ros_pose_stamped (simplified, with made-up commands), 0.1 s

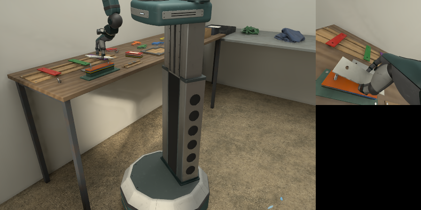R 254 -333 954, 19 3 -98, 22 -98 1, 27, tips 15 17 124, 16 74 125, 6 45 62. Base. Camera 521 1060 1325, -37 -81 -45, -91 41 -1
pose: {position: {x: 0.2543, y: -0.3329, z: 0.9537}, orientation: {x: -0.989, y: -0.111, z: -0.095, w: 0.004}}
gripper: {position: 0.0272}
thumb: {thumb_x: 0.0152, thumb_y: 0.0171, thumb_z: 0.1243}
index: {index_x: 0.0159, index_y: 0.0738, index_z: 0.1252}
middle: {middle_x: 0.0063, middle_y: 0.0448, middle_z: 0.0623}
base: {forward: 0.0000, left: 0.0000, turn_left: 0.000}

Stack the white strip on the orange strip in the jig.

pose: {position: {x: 0.2570, y: -0.3449, z: 0.9465}, orientation: {x: -0.983, y: 0.002, z: -0.186, w: -0.007}}
gripper: {position: 0.0125}
thumb: {thumb_x: 0.0159, thumb_y: 0.0301, thumb_z: 0.1224}
index: {index_x: 0.0172, index_y: 0.0601, index_z: 0.1225}
middle: {middle_x: 0.0063, middle_y: 0.0448, middle_z: 0.0622}
base: {forward: -0.0002, left: 0.0000, turn_left: 0.000}
